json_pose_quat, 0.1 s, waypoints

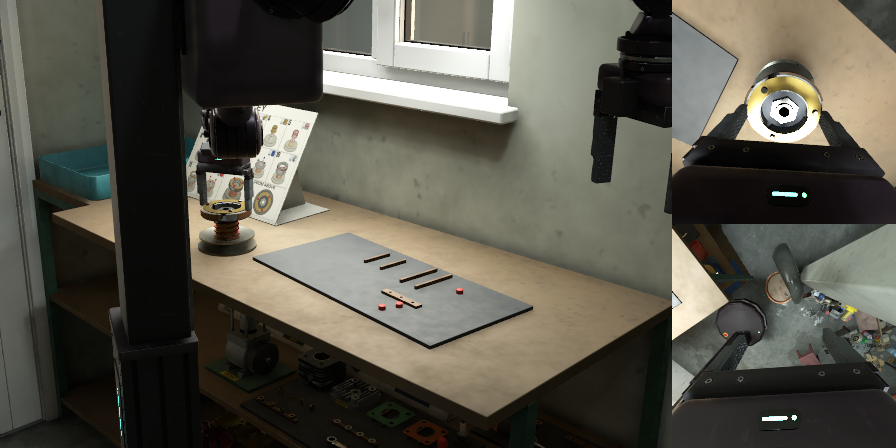R 343 -494 1227, 0 0 -100, 0 -100 0, 110. L 137 635 907, 0 0 -100, -77 64 0, 103. Base. Camera -236 -1201 1466, 31 90 -31, 94 -33 0
{"right": {"position": [0.343, -0.494, 1.227], "rotation": [0.000, -1.000, 0.000, 0.001], "gripper": 0.110}, "left": {"position": [0.137, 0.635, 0.907], "rotation": [0.002, -0.426, 0.905, 0.000], "gripper": 0.103}, "base": [0.000, 0.000, 0.000]}

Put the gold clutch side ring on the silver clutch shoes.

{"right": {"rotation": [0.001, -1.000, 0.000, 0.001]}, "left": {"position": [0.137, 0.635, 0.908], "rotation": [0.001, -0.424, 0.905, -0.003], "gripper": 0.110}}
